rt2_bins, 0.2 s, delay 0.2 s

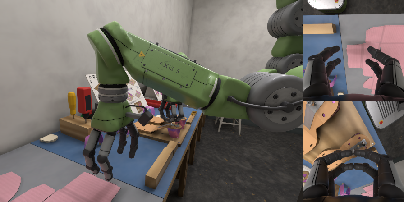R 472 -38 84, 5 10 -99, -82 57 2, 3, tips 18 -10 131, 18 9 131, -18 7 130, -18 -6 130. L 488 324 114, 0 -1 -100, 4 100 -1, 68, tips 19 42 147, 18 -42 147, -18 -42 146, -18 42 147. Base. Camera 287 579 347, 39 -88 -26, -91 -42 4

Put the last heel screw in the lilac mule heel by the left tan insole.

0 128 128 128 128 128 128 255 128 128 128 128 128 128 128 128 128 128 128 128 128 128 128 128 128 128 118 128 128 128 128 128 128 128 128 128 128 128 128 128 128 128
